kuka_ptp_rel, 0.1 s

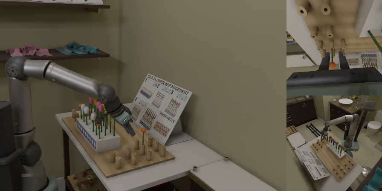R joints 80 -6 -2 115 25 48 -50, 171 -431 134, 37 -37 -85, 70 71 0, 25. Torso joints 321. Camera -920 -733 670, 93 21 -31, 24 -97 4

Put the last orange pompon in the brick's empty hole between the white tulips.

PTP_REL {A1 -0.47, A2 2.02, A3 0.18, A4 -0.79, A5 0.29, A6 -1.49, A7 0.13}
